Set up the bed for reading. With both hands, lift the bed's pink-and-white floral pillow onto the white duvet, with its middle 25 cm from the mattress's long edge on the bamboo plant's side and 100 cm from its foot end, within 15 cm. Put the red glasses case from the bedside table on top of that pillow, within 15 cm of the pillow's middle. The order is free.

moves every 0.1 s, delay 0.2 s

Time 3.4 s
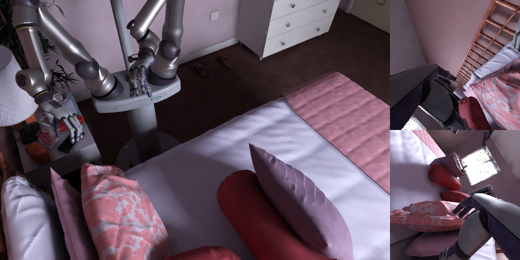C550 R375717429502588452594482471089t516499637i527604638m506604638r483605634 L449683449518567428530566569105t517512636i528385637m506384638r482384634

R507533501491478505500 L463528471504514484500
R508534501490478503500 L459530469504514484500
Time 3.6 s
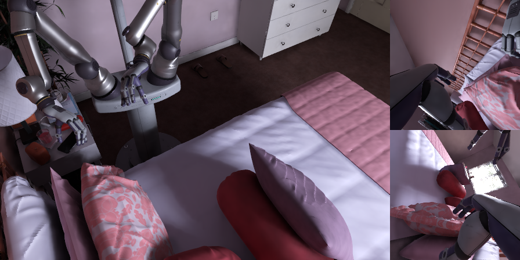C550 R377723429506585447598486488089t516499637i527604638m506604638r483605634 L442688443520567428544560568105t517512636i528385637m506384638r482384634

R508534501490479502500 L457531469503515484500
R508535501490480501500 L455531469502515485500
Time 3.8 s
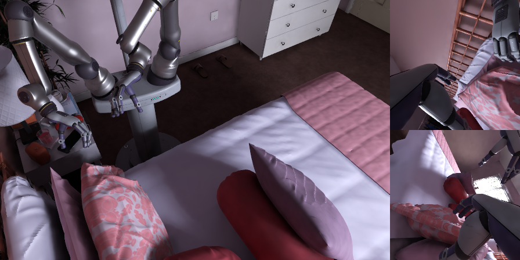C550 R379730429512581443599489505089t516499637i527604638m505604638r483605634 L434694437520567429557551564105t517512636i528385637m506384638r482384634

R509534502490481499500 L455531470500514486500
R508534502490483498500 L455531470499514487500
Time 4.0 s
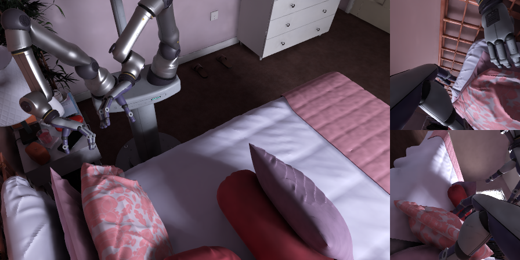C550 R381738429521577439597491522089t516499637i527604638m506604638r483605634 L424701430521566428570542558105t517512636i528385637m505384638r482384634

R508532502490485498500 L457529472499513488500
R507529502490487497500 L461526475498511490500
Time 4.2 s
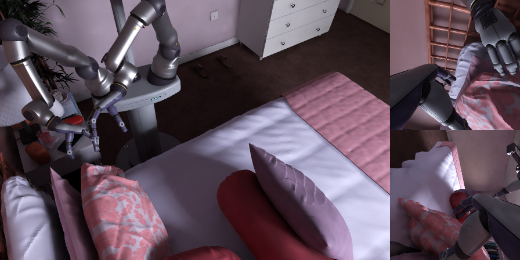C550 R383745429530572437593492536089t517499637i527604638m505604638r483605634 L415708424520564426579533551105t517512636i528385637m505384638r482384634

R506525502491489497500 L466522479498510492500
R505521501492492497500 L470519482498509493500
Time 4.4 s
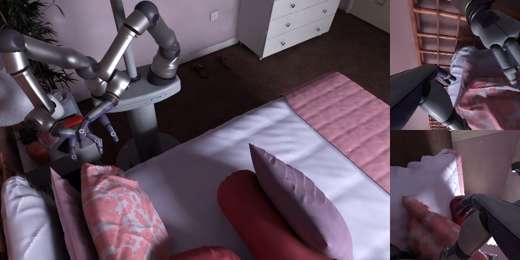C550 R385752430539566436588493546089t517499637i527604638m505604638r483605634 L406714417519562424587526543105t517512636i528385637m506384638r482384634

R505518501493493497500 L475517484497507494500
R503512501496495498500 L483511490498505496500
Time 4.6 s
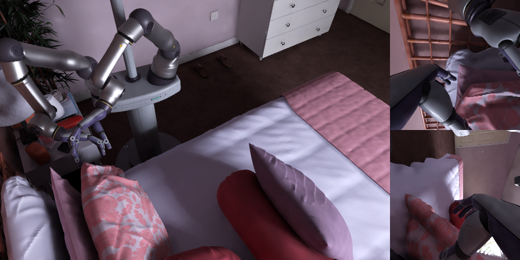C550 R387756430545561435584495553089t517499637i527604638m506604638r483605634 L399719413517560422591521536105t517512636i528385637m506384638r482384634

R502505501 L493504496
R501501501500500500500
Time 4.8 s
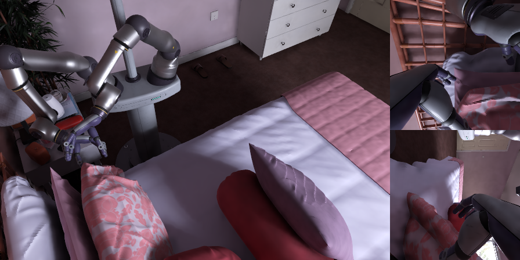C550 R388760430550556434582496558089t517499637i527604638m505604638r483605634 L394723410516558420593517532105t517512636i528385637m506384638r482384634

R500500500
Rt500502500i500498500 Lm500501500r500501500
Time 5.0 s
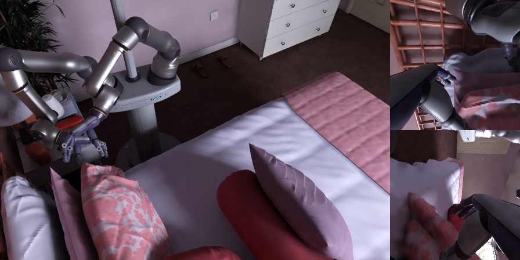C550 R388760430550556434581495558089t517499637i527604638m506604638r483605634 L393723409516558420594517531105t517512636i528385637m506384638r482384634

R502502497t500508500i499492500m500494500r501494500 L501503498t500494501i499506501m500506500r501506500
R505506494t500513500i499487500m500488500r501489500 L503510494t500489501i499511501m500512500r501512500
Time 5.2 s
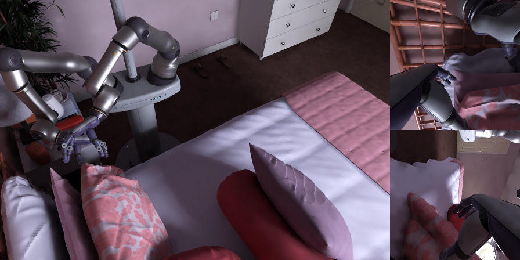C550 R388760430550556434581495558089t517499637i527604638m505604638r483605634 L393723410516558420594517531105t517512636i528385637m505384638r482384634

R509510491t500513500i499487500m500488500r501489500 L505517491t500488501i499513500m500512500r501512500
R511512489t500512500i499487500m500488500r501488500 L507521489t500488500i499511500m500512500r501512500
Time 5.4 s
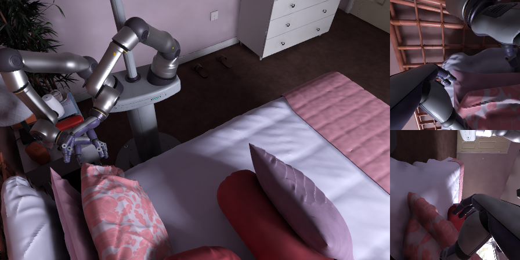C550 R389761429550556434581496558080t517503637i527599638m506601638r484602634 L393724409516558420594517531103t517509637i528389638m506388638r483388634

R511512488t500511500i499488500m500488500r501488500 L507521489t500489500i499510500m500512500r501512500
R511511489t500510500i500495500m500488500r501488500 L506521490t500489500i499511500m500512500r501512500
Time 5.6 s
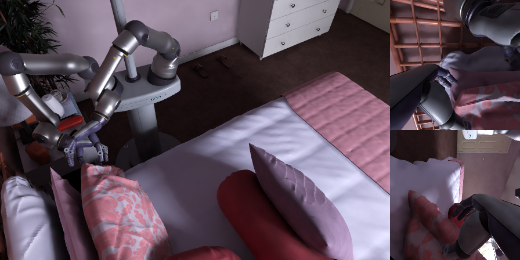C550 R391764427550556434581495558063t517512637i526590638m506593638r484594634 L394728407516558420594517531086t517500637i527398638m506397638r483396634

R509510489t500502500i500495500m500495500r500495500 L506519490t500489500i499511500m500512500r501512500
R508510490t500502500m500497500r500496500 L506517491t500490500i499510500m500512500r501511500
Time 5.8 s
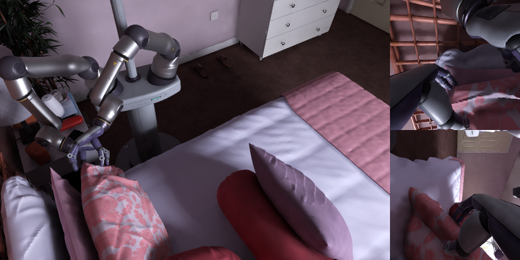C550 R394766425550556434581495558048t517519637i525582638m505585638r485586634 L396733404516558420594517531072t517493637i527404638m506404638r484404634

R507509491t500498500i500501500m500499500r500497500 L505514492t500491500i500505500m500505500r500505500
R506507493t500505499i500498499m500497499r501493500 L504514494t500498500i499506500m500505500r500505500
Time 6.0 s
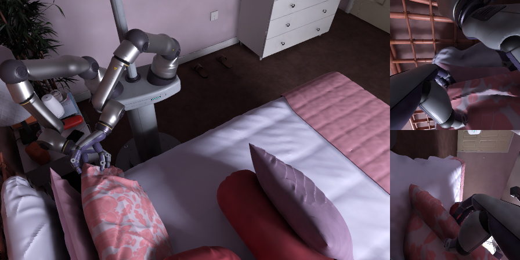C550 R396768422550556434581495558044t517521637i525581638m506582638r485582634 L397737402515558420594517531059t517487637i526411638m505411638r485411634

R504505495t500502500i500499500m500498500r500499500 L503510496t500498500
Rt500503500i500498500r500497500 L502506498i500503499m500502499r501507500
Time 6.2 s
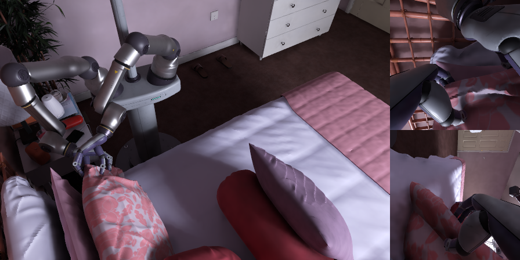C550 R397770421550556434581495558044t517521637i525581638m506581638r486580634 L398739401515557419594518530050t517481637i526415638m505414638r485414634

Rt500508499i500495500m500497500r500497500 Lt500491499i500505499m500504499r501508500
Rt501513498i499493499m500495499 Lt501487498i499507499m500506499
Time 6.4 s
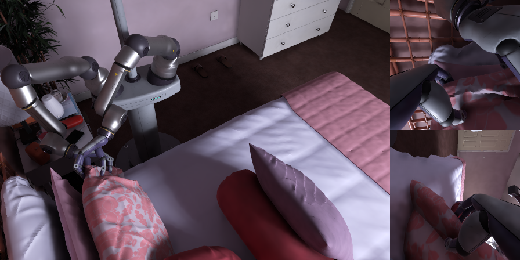C550 R398771420550556434581495558041t517522636i525580638m505580638r486579634 L398741400515557419594518530048t517482637i525418638m506416638r485415634

Rt501510498r500496500 Lt501489498m500505499r500503499
Rt500506499r500496500 Lt500492499r500503499
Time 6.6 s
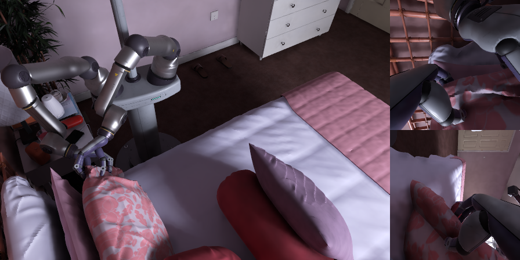C550 R398771420550556434581495558037t517525636i525578638m506579638r486577634 L398741400515557419594518530044t517479637i525419638m505417638r485418634

Rt500502500i500497500r500496500 Lt500496500i500503500m500503500r500502499
Rt500508499i500494499m500497499 L501501500t500490498i500506499m500505499
Rt501518495i499488497m500494498r500497499 Lt502479495i499512497m500508498r500503500
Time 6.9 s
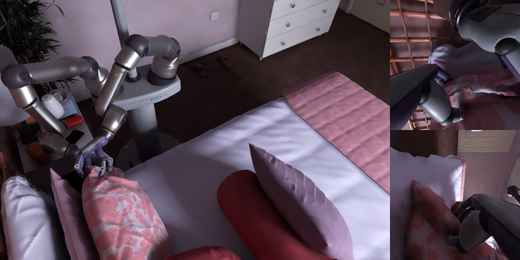C550 R398771420550556434581496558031t517528636i525576637m505576637r486575634 L398741400515557419594517530039t517476636i525422638m506420637r485418634

R501500499t503527491i499483495m500491497r500497499 Lt503470491i499517495m500510497r500504499
Rt502525492i499485496m500492498r500497499 Lm500510498
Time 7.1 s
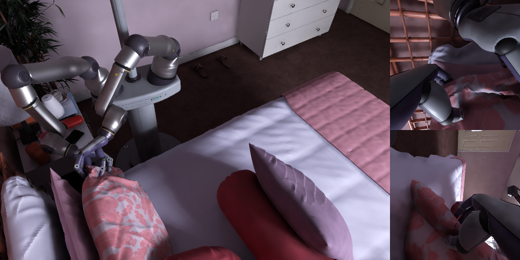C550 R398771420550556434581495558029t517529636i525575637m505575637r486574634 L398741400515557419594517530036t517475636i525423638m505421637r485418634

Rm500493498r500497500 Lt502476492i499514496m500509498
Ri499488497m500493499r500496500 L500501500t502477492m500509498r500503500
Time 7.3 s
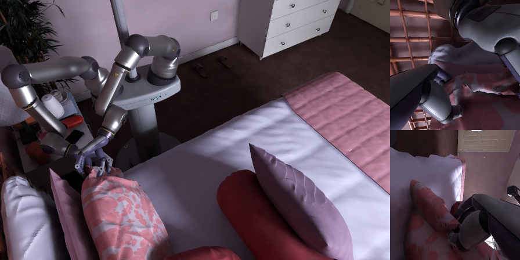C550 R398771420550556434581495558015t518539634i524569636m505571636r486572634 L399741400515557419594517530025t517468635i524428636m506424636r486420633

Rt501517493i499487496m500492498r500496500 Li499513497
Rt501518493i499486496r500496500 Lt502477492i499513497m500509498
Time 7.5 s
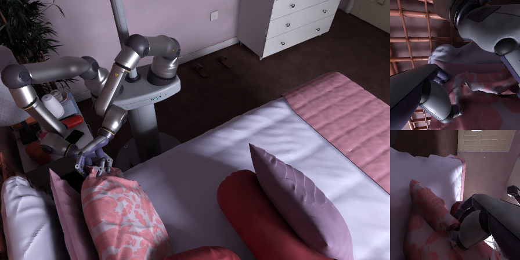C550 R398771420550556434581495558012t518541634i524569636m506570636r486571634 L399741400515557419594517530022t517467635i524430636m506426637r486420633

Rt501519493i499486496m500492498r500496500 Lt502476492r500503500
R499496500 L501496500i499514496m500509498
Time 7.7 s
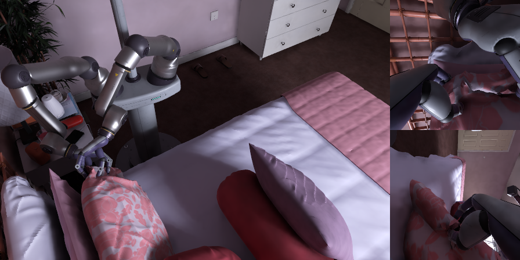C550 R398771420550556434581495558011t518541634i524568637m505569636r487569634 L399741400515557419594517530020t517466635i524431636m505427636r486421633

R498486502500499499500t501520492i499485495m500492498r500496500 L502488501500500501500t502475491i499514495m500510497r500503500
R497475504501498498500t501521492i499484495m500491498r500496499 L503478501500500502500i499515495
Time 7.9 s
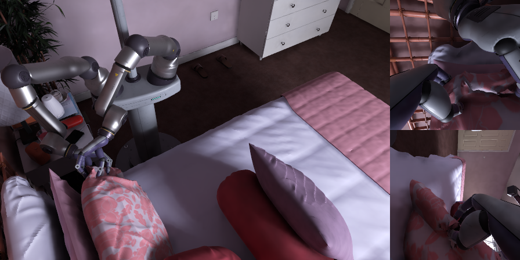C550 R398771420550556434581495558010t518541634i524567637m506568637r487568634 L399741400515557419594517530019t518466635i524431637m505428637r486422633

R496466505502498498500m500491497 L504470502500500503500t502475490r500503500
R495459506502497498500t502522491i499484494r500496499 L505464503500501503500i499515495r500503500
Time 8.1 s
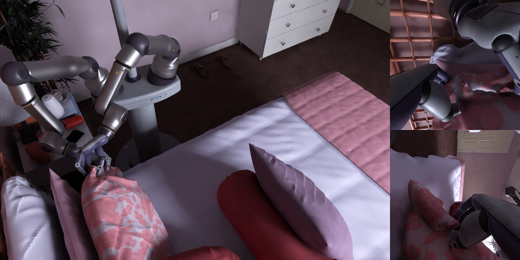C550 R397767421551556435581494559010t518541634i524567637m506567637r487566635 L399738400515557419594518530016t518464635i524432637m506430637r486423633

R494455507502496498500t502523491i499483494m500491497r500496500 L505462504499501503500t502475491m500508498
R494453507501496498500 L505460505499501503500r500503499
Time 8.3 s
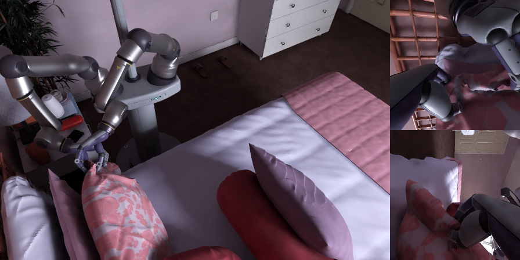C550 R397759422553556436580492560009t518541635i524567638m505567637r487565634 L400731400513557419593520530015t518464635i524433637m506431636r486424633

R494451507501496499500 L505459506499501503500i499515495m500508498r500503499
R494449507501496499500t501524490i499482493m500490496r500496499 L507457507498500503500t501475490i499516494m500509497
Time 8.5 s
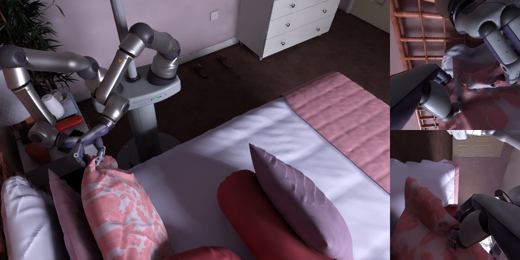C550 R395749424556556439578491562009t519541635i524566638m505566637r487564635 L401723401511557419593523529014t519463635i524433637m505432637r486425633

R494447508501497498500 L508456509498500504500i499517494
R495446508501497498500 L509456510498500504500t501474490
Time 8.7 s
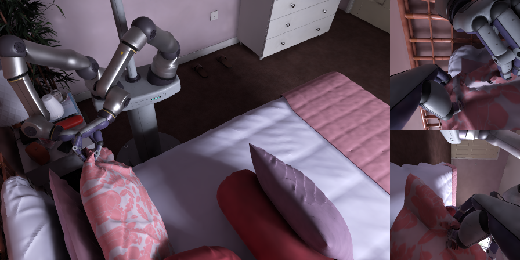C550 R394738425557557441576490564008t519541635i524566638m505566638r487564635 L402714402509556418593525528013t519463636i524432637m506433637r486427633

R495445509500496499500 L511456512497500504500r500501500
R496445509500496499500 L511457514497500504500m500508497
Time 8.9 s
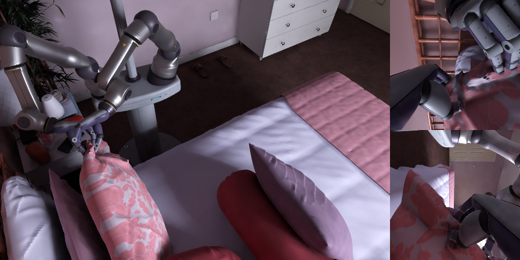C550 R393727427559557443575489566008t519541635i524566638m506565638r487563635 L404705404508555417592528527013t520463636i524433637m506433637r486428632

R497446509499497499500t501525490 L511458515496500504500i499517494r500501500
R497446509499497499500 L512458516496500504500i499518494m500509497r500501500
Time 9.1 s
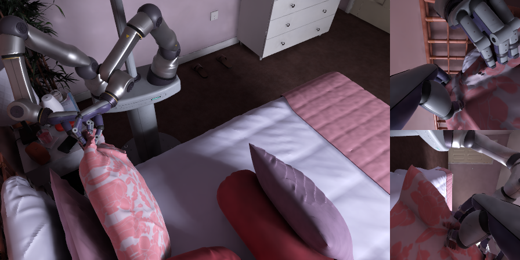C550 R392716430561557445572489568008t519541635i524566638m505565638r487563635 L407695406506554416591531527012t521462636i524433637m505434637r486428632

R497446509498498499500m500490496 L514458518496500504500t499474489r500501500
R498445508498498499500t501525489i498481493r500496499 L515458519496500504500
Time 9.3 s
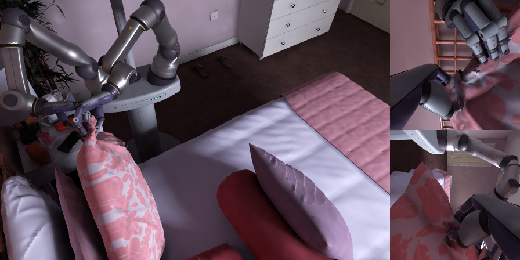C550 R392704432562556446571489570008t519541635i524566638m506565638r487563635 L409687409505552415590535526012t521461636i524432638m505433637r486429632

R501445510498497499500 L517458520495500504500i498519493m500509496r500501500
R504446511499497499500r501492497 L519458522495500504500t498473489
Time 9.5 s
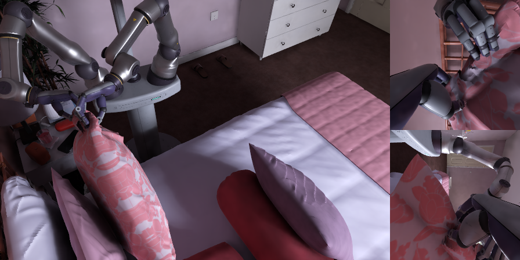C550 R391693434563556446570490571008t518541636i524566638m506565638r487563635 L412678413503550413589538525011t522462636i524433638m506435637r486429632

R508447512499496499500m500489495 L522458525495499504500r500501500
R514451512499495498500 L526461528496499504500
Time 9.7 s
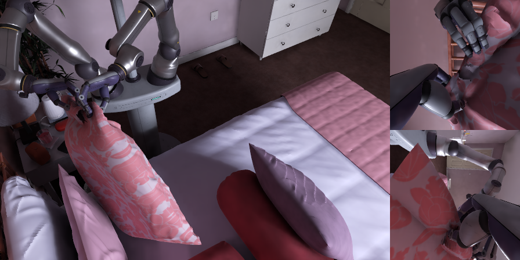C550 R391681437564556447568490573007t516541636i524565638m505565638r487564636 L416670417502547412588541524011t523462636i524434638m505436637r486430632

R519455513500495497500 L530464531496499504500r500501500
R524459514501494497500 L534467534496499504500t496472488m500507497
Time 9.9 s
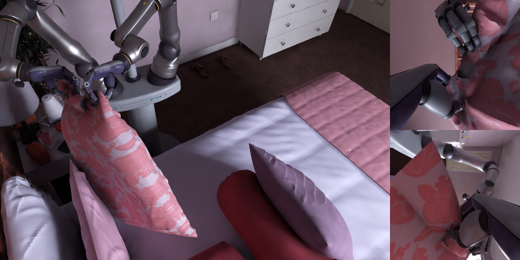C550 R393670440566555449566491575007t516541636i524565638m505565638r487563635 L421661422501545411586545524011t524463636i524434638m505436637r487430632

R527465514501493497500 L535470535496498504500r500501500
R530470514502493496500t504527489 L537473535496498504500
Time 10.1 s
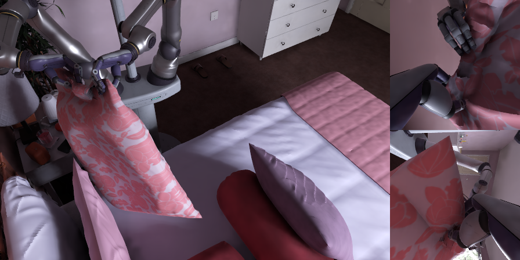C550 R397660443569555452562489577007t516541636i524564638m505564638r487562635 L428655429500543410585548524010t526463636i524434638m506438637r487431632

R532472514502493496500 L538474536496497503500t494471488
R535474514502493496500i499483493 L539476537496497503500r500501500
